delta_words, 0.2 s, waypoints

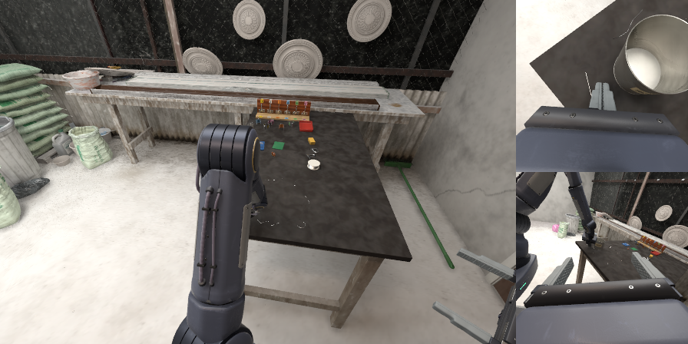R 367 416 205, -69 7 72, 66 -34 67, 110. L -81 652 584, -32 83 45, 81 0 58, 1. Camera 1473, 0 61 79, 100 0 0

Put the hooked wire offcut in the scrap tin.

R right 0 tipaway 0 L right 0 tipaway 0 close 1
